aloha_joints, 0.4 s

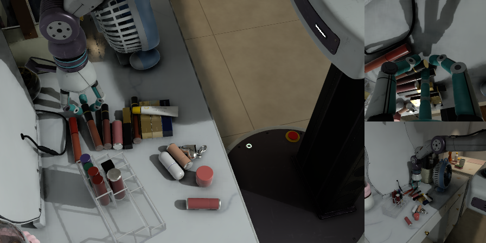R joints 6 88 42 49 140, 549 -47 26, 1 0 -100, -82 -57 0, 17, tips 0 -15 123, 12 7 122, -14 8 123. Torso joints 696. Camera 487 549 723, -14 -58 -80, -97 24 -1
[0.097, 1.537, 0.739, 0.857, 2.443, 0.14, 0.000, -0.015, 0.123, 0.012, 0.007, 0.122, -0.014, 0.008, 0.123, 0.696]

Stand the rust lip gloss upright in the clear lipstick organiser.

[0.040, 1.361, 0.942, 0.839, 2.445, 0.12, 0.000, -0.014, 0.122, 0.012, 0.006, 0.122, -0.013, 0.008, 0.122, 0.696]
